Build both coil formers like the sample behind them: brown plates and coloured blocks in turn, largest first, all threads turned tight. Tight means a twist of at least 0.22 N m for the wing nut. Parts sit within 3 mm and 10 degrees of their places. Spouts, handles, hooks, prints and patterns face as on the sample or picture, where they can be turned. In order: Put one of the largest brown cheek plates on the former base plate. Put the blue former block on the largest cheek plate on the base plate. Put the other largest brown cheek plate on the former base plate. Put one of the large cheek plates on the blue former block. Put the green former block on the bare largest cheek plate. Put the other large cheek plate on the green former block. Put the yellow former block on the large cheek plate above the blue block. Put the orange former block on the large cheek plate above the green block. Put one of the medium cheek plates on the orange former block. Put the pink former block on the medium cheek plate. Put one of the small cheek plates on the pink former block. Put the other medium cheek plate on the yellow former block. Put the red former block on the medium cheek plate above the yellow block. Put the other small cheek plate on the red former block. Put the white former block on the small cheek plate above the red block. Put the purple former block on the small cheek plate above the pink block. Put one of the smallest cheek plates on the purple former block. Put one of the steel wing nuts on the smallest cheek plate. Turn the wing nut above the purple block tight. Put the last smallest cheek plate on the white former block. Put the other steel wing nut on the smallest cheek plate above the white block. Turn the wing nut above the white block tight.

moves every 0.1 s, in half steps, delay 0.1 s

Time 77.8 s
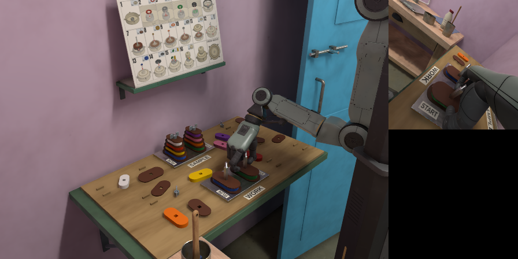C527 R541683526500600498427499432028t521524631i522589632m508552584r487549575e625635497

R500494500t500499502i500501502
Rt498499502i499501503
Rt498497504i499503504m500500501r500500501
Ri499503504m500500503r500499503
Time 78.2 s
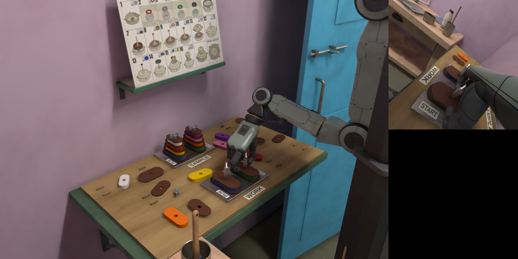C527 R541683526500600498427499432029t521523632i521590634m508552584r487549575e625635497

R500498500t500497502i499502502m500500504r500499504
R500484500t499495506i499505506m500500504
R497470500t500492511i499507511r500500502
R482466499499504499500t500492511i500505510
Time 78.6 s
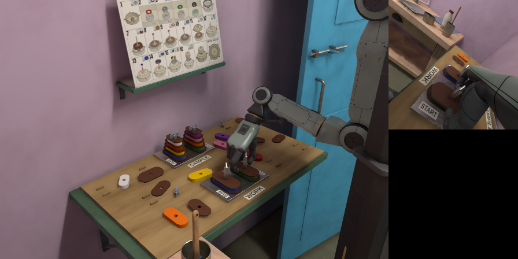C527 R541681526500600498427499432035t520519637i520594639m508552588r487548579e625635497

R460470498497506497500t500492507i500508506
R432480499496510496500t502490503i500511502
R411490498494514497500t501489501i500513501
R398496497494516497500t502489500i500511500
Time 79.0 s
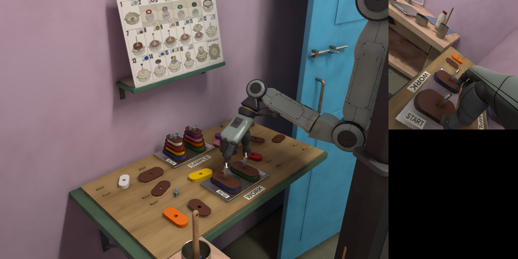C527 R532675525502600497424499435052t520508648i519606649m508552589r487548579e619635502

R395500497496516496500t500492500i500506500
R404504497496514499500t499495500
R419512498496514499500
R445518497497510500500
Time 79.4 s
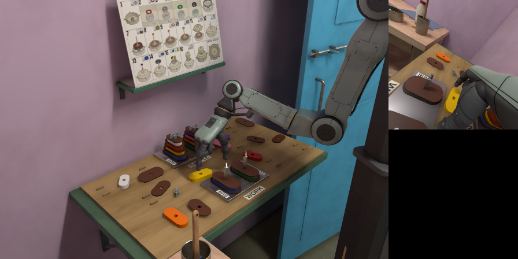C527 R510675524505600493417500444069t520496649i519616650m508552589r487548579e604633510

R467520499499506501500
R487514499
hold
R501500501
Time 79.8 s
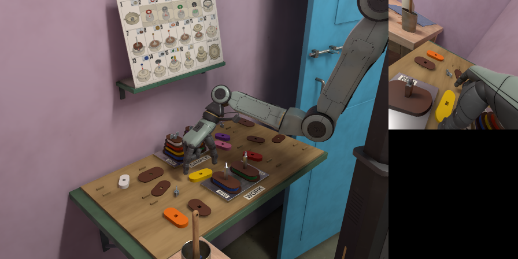C527 R502679524506599491414500448070t520495649i519616650m508552589r487548579e599632512

hold
R500502500
R500512500
R500524500
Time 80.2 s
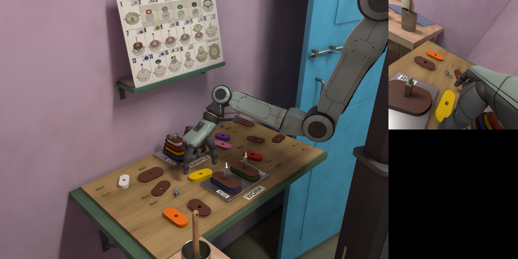C527 R502679524505599491414499449070t520495649i519616650m508552589r487548579e599632511

R500532500
R500532500t500502500i500497500
R501524501t500506500i500494500
R501514501i500494500
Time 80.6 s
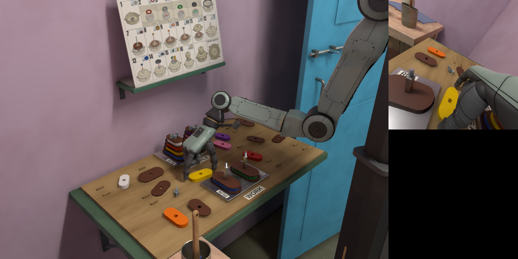C527 R502685524505599491414500448069t520496649i519616650m508552589r487548579e599632511

R500506500t500505500i500494500
Rt500506500i500499500
Rt500505501i500495501
Rt500515501i501487501m500500498r500500498
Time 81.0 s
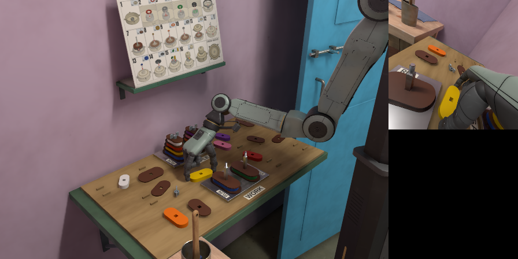C527 R502687524505599491414500449062t520500648i519610650m508552589r487548579e599632511

Rt501523501i502477501m500500496r500500496
Rt501527500i502476500
R500500500i502476499m500500496r500500496
R501486499m500500496r500500497
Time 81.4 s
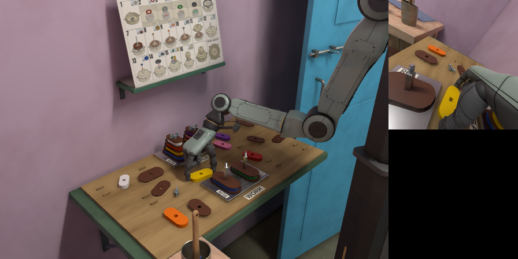C527 R502687524505599491414500449060t520501649i520607650m508552585r487548576e599632511

R501466499500502500500m500500496r500500497
R506438494500510500500m500500496r500501497
R511420491500520500500
R522418485500536500500m500500496r500501497
